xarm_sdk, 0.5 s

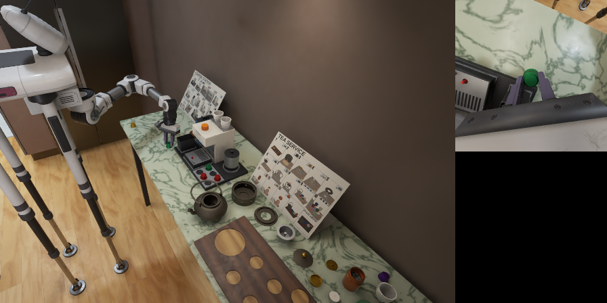R 587 -174 84, -18 -10 -98, -54 84 1, 29. Base. Camera 184 -1313 964, 46 64 -62, 83 -55 4
arm.set_servo_cartesian([586.9, -174.2, 83.8, 179.2, -11.8, -147.0])
arm.set_gripper_position(225)
base.move(0.0, 0.0, 0.0)

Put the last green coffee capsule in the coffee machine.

arm.set_servo_cartesian([590.6, -313.9, 88.3, 179.5, -11.8, -123.3])
arm.set_gripper_position(180)
base.move(0.0, -0.2, 0.0)
